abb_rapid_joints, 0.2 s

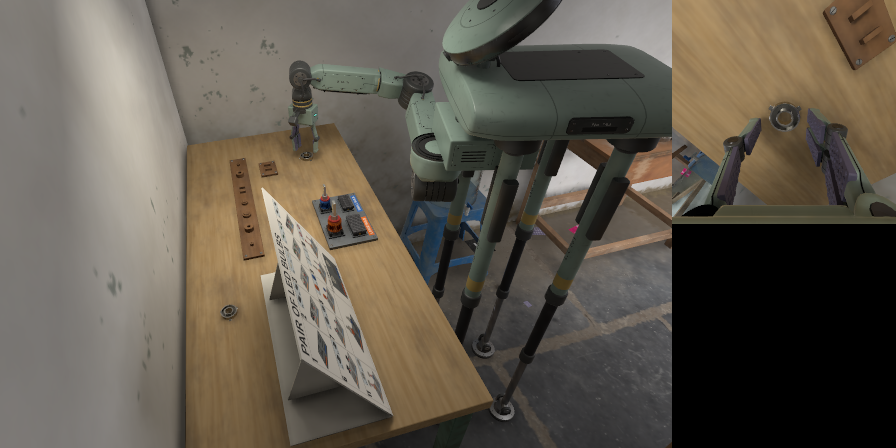R joints 94 104 -79 97 -74 98 -62, 592 -348 929, 0 0 -100, 93 -38 0, 58. Torso joints 599. Base. Camera 456 909 1657, 3 -76 -65, -100 -1 -3
MoveAbsJ [94.1,104.2,-79.4,97.1,-74.4,98.4,-62.3], vmax, fine, tool0;
g_MoveTo 58.0;
Set_torso [599.4];
Set_base [0.0,0.0,0.0];

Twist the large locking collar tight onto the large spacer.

MoveAbsJ [94.2,103.0,-80.6,98.1,-75.6,97.2,-62.0], vmax, fine, tool0;
